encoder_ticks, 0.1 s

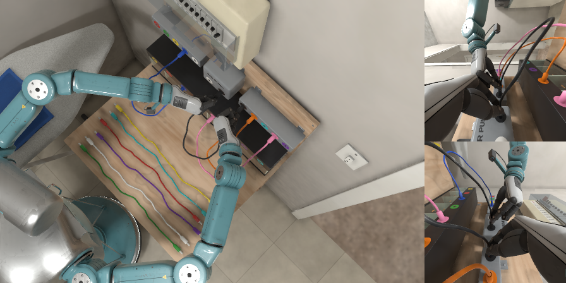R joints 118 46 -93 75 126 -29 -77, 739 -200 268, 79 13 -60, 12 93 35, 0, tips 17 42 126, 22 54 127, 6 44 67. L joints 128 4 -112 61 105 -10 -32, 724 -112 269, 79 -20 -58, -2 93 -35, 0, tips 15 -39 125, 16 -55 126, 6 -44 68. Torso joints 192. Base. Camera 419 -418 1486, 17 17 -97, 71 -71 0
3396,2567,993,2896,3484,1716,1168,0,17,42,126,22,54,127,6,44,67,3507,2088,774,2744,3242,1929,1679,0,15,-39,125,16,-55,126,6,-44,68,192,0,0,2048

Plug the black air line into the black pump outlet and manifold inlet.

3396,2567,994,2897,3487,1707,1169,0,17,64,118,21,32,118,6,44,66,3515,2090,764,2755,3241,1933,1694,0,16,-57,119,20,-36,120,6,-44,67,192,0,0,2048
